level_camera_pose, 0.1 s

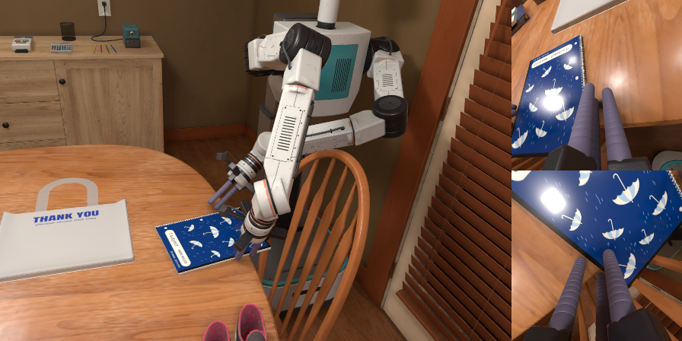R 31 753 882, -21 93 31, -44 -37 82, 33. L -68 750 1090, -65 58 -49, -46 21 86, 16. Camera 1534, 4 50 87, 100 -8 0
R508688470479593531456463582033 L483687523435558451454521586016

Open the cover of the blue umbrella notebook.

R506689473479593532457462582033 L484688521435558452455521587016
